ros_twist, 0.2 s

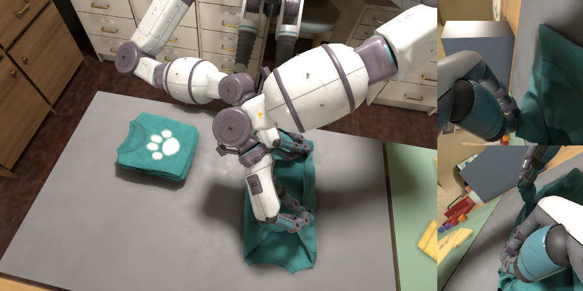R 647 145 34, 2 92 -39, 100 -1 3, 0, tips 22 53 153, 30 65 155, 5 61 155. L 858 130 79, 1 82 -57, -100 -3 -5, 0, tips 21 -47 154, 30 -64 155, 5 -61 153. Base. Camera 1061 -14 694, -49 -10 -87, -19 98 0

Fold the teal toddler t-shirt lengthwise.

right_twist: {linear: {x: -0.002, y: -0.005, z: -0.002}, angular: {x: 0.00, y: 0.00, z: 0.00}}
right_gripper: {position: 0.000}
right_thumb: {thumb_x: 0.000, thumb_y: 0.000, thumb_z: 0.000}
right_index: {index_x: 0.000, index_y: 0.000, index_z: 0.000}
right_middle: {middle_x: 0.000, middle_y: 0.000, middle_z: 0.000}
left_twist: {linear: {x: -0.001, y: -0.053, z: -0.041}, angular: {x: 0.00, y: 0.03, z: -0.03}}
left_gripper: {position: 0.000}
left_thumb: {thumb_x: 0.000, thumb_y: 0.000, thumb_z: 0.000}
left_index: {index_x: 0.000, index_y: 0.000, index_z: 0.000}
left_middle: {middle_x: 0.000, middle_y: 0.000, middle_z: 0.000}
cmd_vel: {linear: {x: 0.000, y: 0.000}, angular: {z: 0.00}}
